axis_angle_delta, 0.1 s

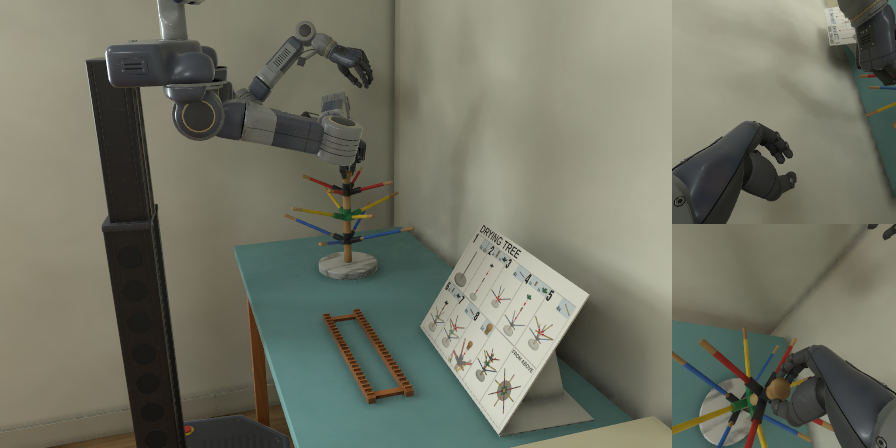R 464 188 303, 0 -1 -100, 50 86 -1, 25, tips 14 27 124, 24 68 125, 6 68 125, -10 41 58, -21 40 53. L 565 410 534, 56 16 -82, -53 82 -20, 18, tips 15 -30 124, 24 -64 126, 6 -64 125, -10 -40 66, -21 -39 60. Base. Camera 158 -1484 718, 15 94 -32, 99 -17 -3

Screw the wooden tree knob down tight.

right position: 0.1 0.1 0.0; rotation: 0.00 0.00 -1.00 23.0; gripper: 1.1; thumb: 0.2 1.3 -0.4; index: -0.1 -0.8 -0.2; middle: 0.0 -0.7 -0.3; ring: -0.1 0.1 -0.1; little: 0.0 0.1 -0.1
left position: 0.0 0.0 0.0; gripper: 1.9; thumb: 0.0 0.0 0.0; index: 0.0 -0.1 0.0; middle: 0.0 0.0 0.0; ring: 0.0 0.0 0.0; little: 0.0 0.0 0.0
base: 0.0 0.0 0.0
